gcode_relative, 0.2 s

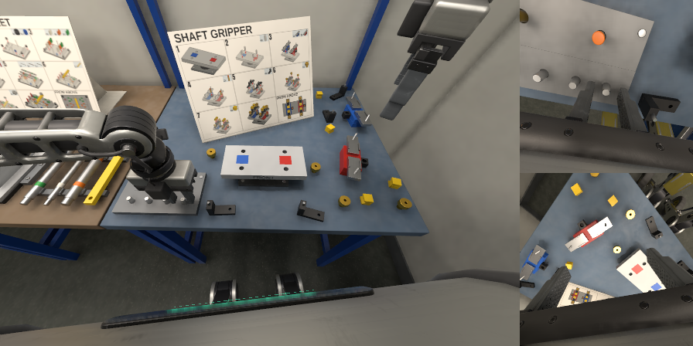R 375 -270 261, 0 0 -100, -77 64 0, 110. L 334 163 38, 0 0 -100, -12 -99 0, 34. Base. Head -6 54. Camera 113 -7 427, 58 -6 -81, -10 -100 0

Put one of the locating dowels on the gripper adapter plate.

T2 G91 G1 X0.2 Y0.1 Z-2.8
